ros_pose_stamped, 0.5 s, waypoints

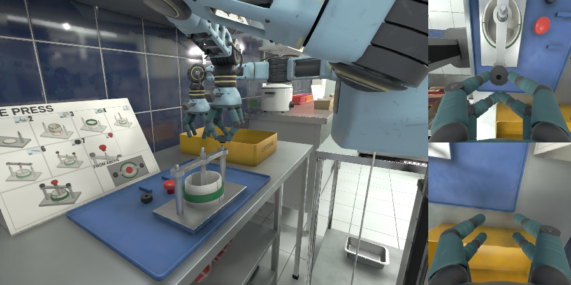R 583 -150 125, 0 0 -100, 100 6 0, 45, tips 19 -31 131, 19 31 131, -19 31 131, -19 -31 131. L 397 -14 167, 0 1 -100, 100 -4 0, 24, tips 19 19 129, 19 -21 130, -19 -4 125, -19 5 125. Base. Camera 102 542 310, 50 -83 -25, -86 -51 -2
right_pose: {position: {x: 0.5832, y: -0.1495, z: 0.1251}, orientation: {x: -0.686, y: -0.728, z: 0.001, w: 0.002}}
right_gripper: {position: 0.0453}
right_thumb: {thumb_x: 0.0186, thumb_y: -0.0308, thumb_z: 0.1312}
right_index: {index_x: 0.0186, index_y: 0.0307, index_z: 0.1314}
right_middle: {middle_x: -0.0186, middle_y: 0.0312, middle_z: 0.1310}
right_ring: {ring_x: -0.0186, ring_y: -0.0312, ring_z: 0.1310}
left_pose: {position: {x: 0.3969, y: -0.0142, z: 0.1666}, orientation: {x: -0.720, y: -0.694, z: -0.003, w: 0.003}}
left_gripper: {position: 0.0236}
left_thumb: {thumb_x: 0.0191, thumb_y: 0.0187, thumb_z: 0.1293}
left_index: {index_x: 0.0186, index_y: -0.0211, index_z: 0.1305}
left_middle: {middle_x: -0.0186, middle_y: -0.0042, middle_z: 0.1251}
left_ring: {ring_x: -0.0186, ring_y: 0.0053, ring_z: 0.1250}
base: {forward: 0.0000, left: 0.0000, turn_left: 0.000}

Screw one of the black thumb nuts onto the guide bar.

right_pose: {position: {x: 0.5832, y: -0.1493, z: 0.1251}, orientation: {x: -0.686, y: -0.727, z: 0.002, w: 0.002}}
right_gripper: {position: 0.0460}
right_thumb: {thumb_x: 0.0186, thumb_y: -0.0311, thumb_z: 0.1312}
right_index: {index_x: 0.0186, index_y: 0.0314, index_z: 0.1315}
right_middle: {middle_x: -0.0186, middle_y: 0.0315, middle_z: 0.1313}
right_ring: {ring_x: -0.0186, ring_y: -0.0315, ring_z: 0.1313}
left_pose: {position: {x: 0.3962, y: -0.0148, z: 0.1646}, orientation: {x: -0.720, y: -0.694, z: 0.000, w: 0.001}}
left_gripper: {position: 0.0088}
left_thumb: {thumb_x: 0.0191, thumb_y: -0.0104, thumb_z: 0.1143}
left_index: {index_x: 0.0186, index_y: 0.0250, index_z: 0.0994}
left_middle: {middle_x: -0.0186, middle_y: 0.0227, middle_z: 0.1041}
left_ring: {ring_x: -0.0186, ring_y: -0.0215, ring_z: 0.1048}
base: {forward: -0.0002, left: 0.0000, turn_left: 0.000}
